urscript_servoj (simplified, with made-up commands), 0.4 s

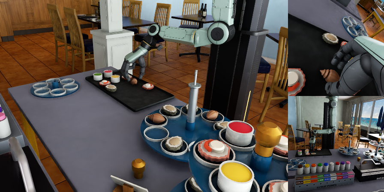R joints 71 -11 101 31 -68 -57, 298 -307 47, 0 0 -100, 94 -34 0, 47, tips 20 22 149, 31 89 150, 8 89 150, -13 48 79. Torso joints 826. Base. Camera 996 720 517, -54 -73 -43, -80 59 1
servoj([1.2466, -0.1959, 1.7659, 0.5340, -1.1822, -1.0034])
rq_move(150)
set_thumb([0.020, 0.022, 0.149])
set_index([0.031, 0.089, 0.150])
set_middle([0.008, 0.089, 0.150])
set_ring([-0.013, 0.048, 0.079])
set_torso([0.826])
set_base([0.000, 0.000, 0.0000])

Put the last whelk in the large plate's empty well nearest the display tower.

servoj([1.2487, -0.1906, 1.7138, 0.5457, -1.1419, -1.0325])
rq_move(180)
set_thumb([0.020, 0.029, 0.149])
set_index([0.031, 0.080, 0.150])
set_middle([0.008, 0.081, 0.150])
set_ring([-0.013, 0.049, 0.079])
set_base([0.000, 0.000, -0.0003])
